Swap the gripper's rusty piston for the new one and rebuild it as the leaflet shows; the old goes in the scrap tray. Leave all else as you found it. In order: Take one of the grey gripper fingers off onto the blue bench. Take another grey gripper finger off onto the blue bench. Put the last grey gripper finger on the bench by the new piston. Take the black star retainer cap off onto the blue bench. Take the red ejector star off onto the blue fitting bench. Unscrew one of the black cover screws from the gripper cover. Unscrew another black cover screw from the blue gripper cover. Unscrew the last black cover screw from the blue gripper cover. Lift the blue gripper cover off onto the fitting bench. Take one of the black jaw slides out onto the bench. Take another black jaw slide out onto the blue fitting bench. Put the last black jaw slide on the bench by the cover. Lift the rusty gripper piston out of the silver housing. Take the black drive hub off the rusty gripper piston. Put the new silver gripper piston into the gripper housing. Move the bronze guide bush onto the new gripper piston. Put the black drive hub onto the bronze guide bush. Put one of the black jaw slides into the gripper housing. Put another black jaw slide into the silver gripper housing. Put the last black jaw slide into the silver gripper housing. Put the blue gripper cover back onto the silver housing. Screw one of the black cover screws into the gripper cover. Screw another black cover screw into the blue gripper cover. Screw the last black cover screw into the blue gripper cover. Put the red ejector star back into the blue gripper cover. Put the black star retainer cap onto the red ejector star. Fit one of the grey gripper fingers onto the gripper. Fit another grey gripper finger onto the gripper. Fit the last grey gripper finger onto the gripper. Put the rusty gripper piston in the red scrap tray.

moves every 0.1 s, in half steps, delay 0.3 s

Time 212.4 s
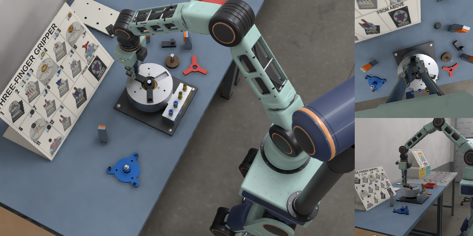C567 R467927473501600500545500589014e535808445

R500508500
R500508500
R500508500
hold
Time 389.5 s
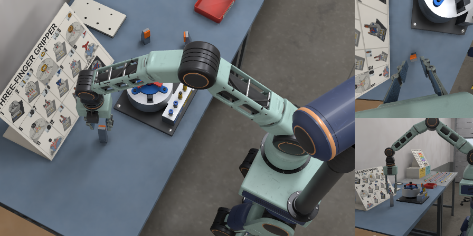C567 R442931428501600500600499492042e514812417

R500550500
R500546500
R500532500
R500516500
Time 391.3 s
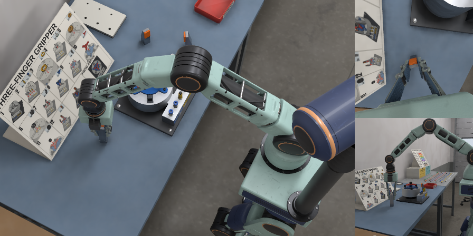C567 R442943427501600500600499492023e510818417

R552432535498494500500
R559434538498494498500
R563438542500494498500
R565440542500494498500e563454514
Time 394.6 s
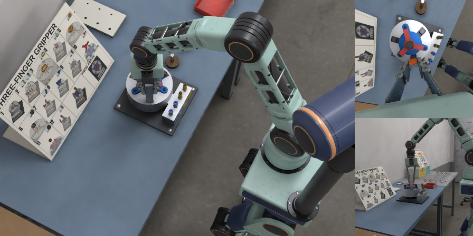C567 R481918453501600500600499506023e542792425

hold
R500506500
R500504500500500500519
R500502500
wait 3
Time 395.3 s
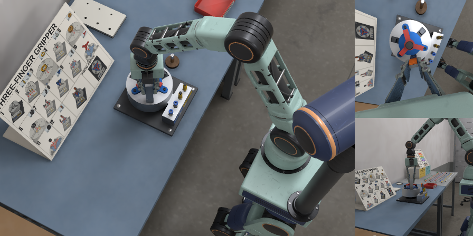C567 R481918453501600500600499506024e542792425

hold
R500496500
R500482500
R500464500
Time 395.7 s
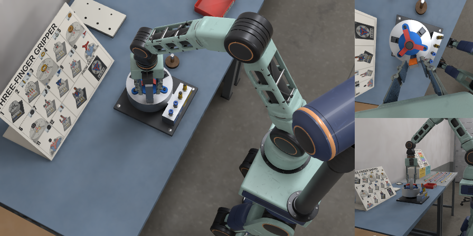C567 R481919453501600500600499506042e542793425

R500450500
R498444502
R499454516500496500500
R498472534500492500500
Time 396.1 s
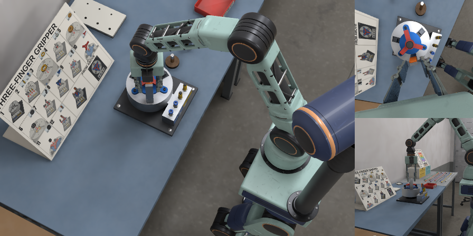C567 R481913453501600500600499506043e544791424

R496496560500486500500
R493514581500482500500
R494526593500480500500
R494532595500480500500e480540563
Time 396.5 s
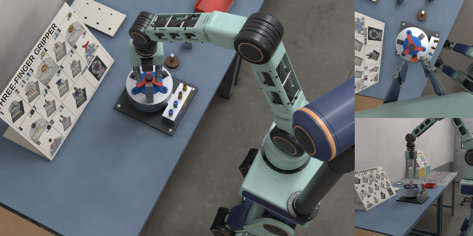C567 R480905458500600500600500510043e547789422

R494538595500480500500e481544567
R494540593500480500500e480548563
R492542593502480502500
R492544593502480502500
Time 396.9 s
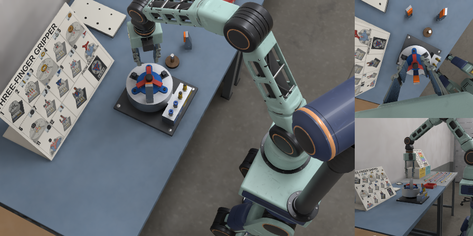C567 R479911478501600499597499525043e543796434

R494544593502480502500
R494546591502480502500
R494544587502480500500
R493540581502482500500
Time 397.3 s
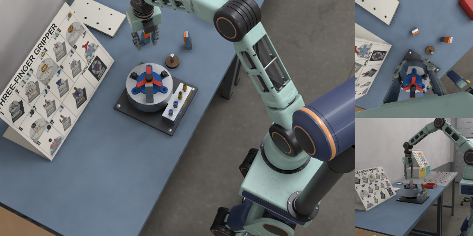C567 R477920498501600499592499539043e538808448

R494532561502486502500
R499524542502490502500
R499510522
R498502506
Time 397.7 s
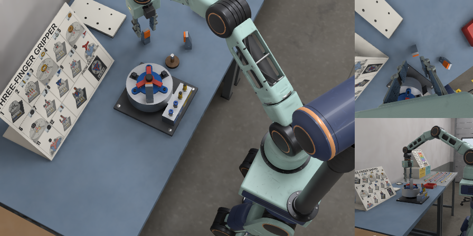C567 R476929516501600499586499552043e534824460

hold
hold
R498512500500502500500
R498526498500504500500
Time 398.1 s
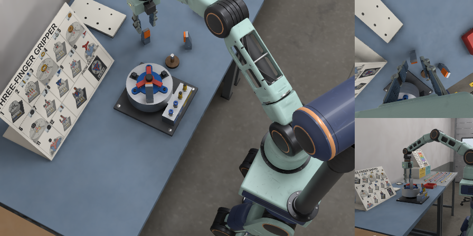C567 R476931520501600499584500554043e534829463

R498544498
R498552500
R500546500
R500530500
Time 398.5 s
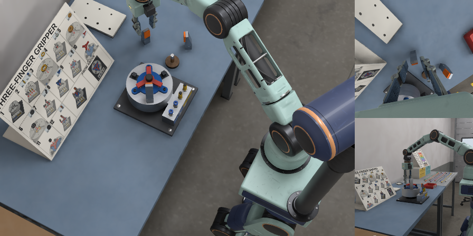C567 R475935520501600500585500553043e533830463

R500514500
hold
hold
R500498500500500500460
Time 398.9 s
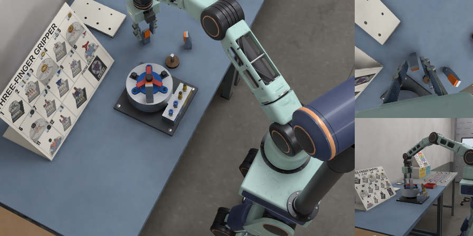C567 R475944520501600500585500553043e531835464

R500500500500500500460
R500500500500500500460
R502500500500500500464
hold
R500500500
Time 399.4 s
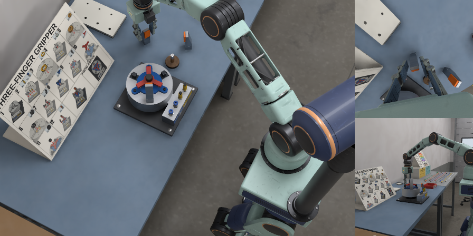C567 R475944520501600500585500553036e531835464

hold
hold
R500484496500496500500
R497466488500494500500
R496446470500488500500
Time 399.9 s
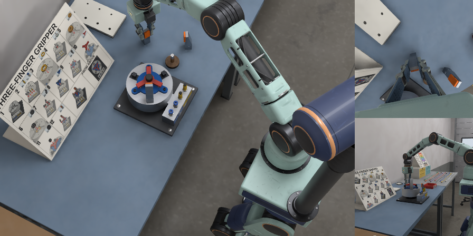C567 R475944520501600500585499553023e531835464

R491436451500480500500
R490432435500476500500
R489434427500476498500
R489438423498476498500e518442463
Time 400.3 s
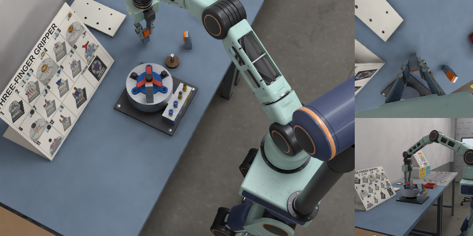C567 R475938517501600500582500557023e532829462

R487440421498476498500
R489442423498474500500
R486446417498474500500
R486454417498476498500
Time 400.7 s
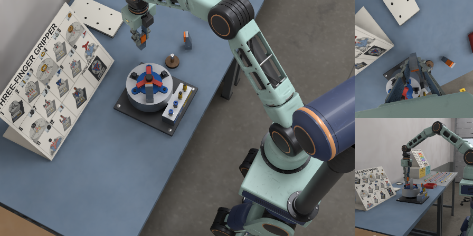C567 R472923502500600501570499571023e536815454

R486462419498478498500
R489478431500482500500
R492498448500486500500
R494516470498490500500
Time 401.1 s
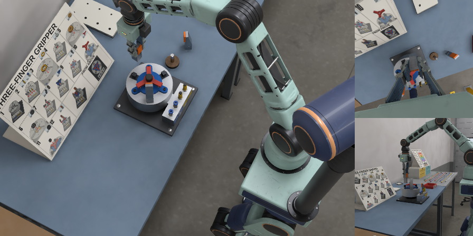C567 R470912484501600500556500583023e539805444

R497526488498494500500
R500518498
hold
hold
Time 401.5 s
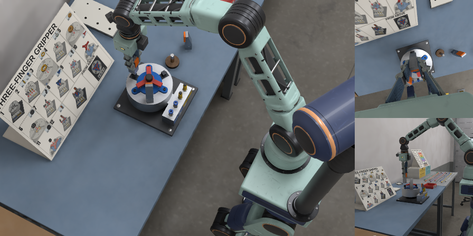C567 R468911473501600500546499589023e539801440

hold
R500502500
R502504500
R502508500
R500508500
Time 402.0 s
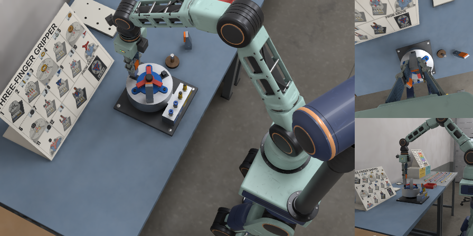C567 R468913472500600500545500589023e539802440

R500510500
R500510500
R500512500
R498508500
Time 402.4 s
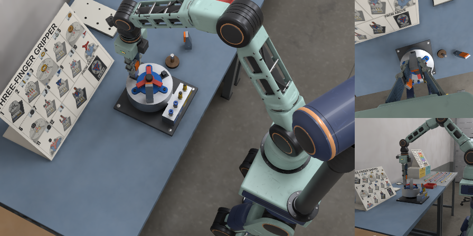C567 R468914472501600500545500589023e539802440

R500508500
R500510500
R500510500
R500510500
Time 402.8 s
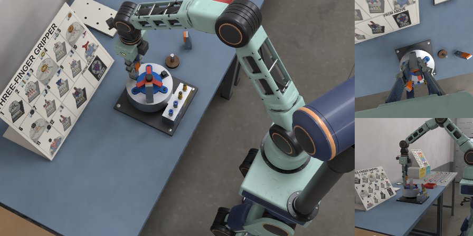C567 R468917472501600500545500589023e538803441

R500508500
R500510500
hold
R500510500
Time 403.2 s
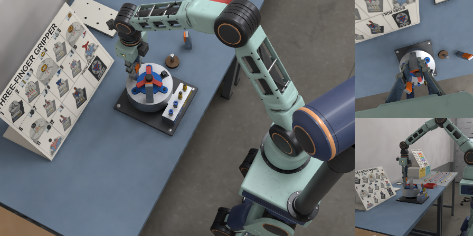C567 R468918472500600500545500589023e537804441

hold
hold
R500506500
R500502500500500500519
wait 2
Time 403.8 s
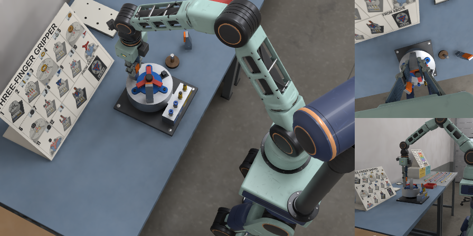C567 R468919472500600500545500589023e537804442

R500500500
R500496500
R500482500
R500466500
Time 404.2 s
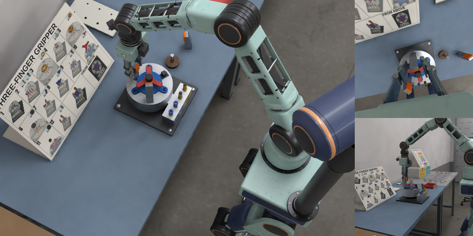C567 R468919472500600500545500589042e537804441

R500448500
R500440502500498498500
R509442507500494498500
R519456517500490500500
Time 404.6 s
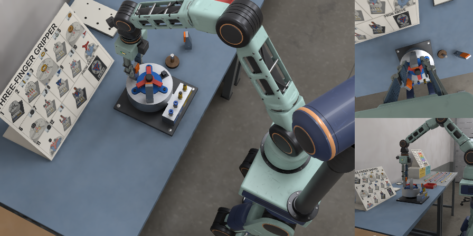C567 R468914472500600500545500589043e538802440

R537478536500488500500e531492514
R550498551500484500500
R560520562498480500500
R564532564498480500500
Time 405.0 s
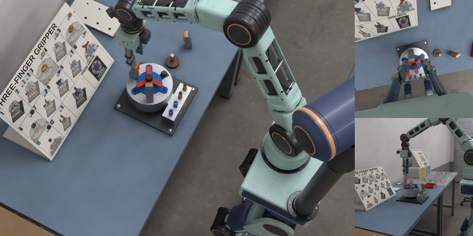C567 R471903475500600500541500591043e542798438

R564540564500480500500
R562544564502478500500
R562548562502478498500
R562550560500480498500
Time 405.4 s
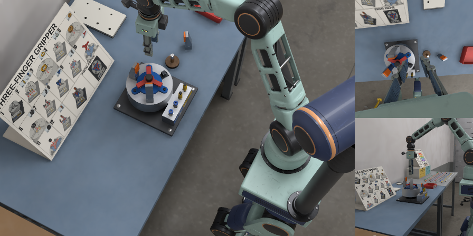C567 R484907488500600499527501596043e549799444

R560552560500480500500
R560552560500480500500
R554550554500480500500
R550548551502482500500
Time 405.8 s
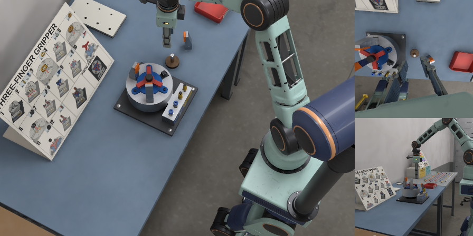C567 R497918501501600499511501599043e554802452

R541538539502486500500
R528526526502490500500
R513512513
hold
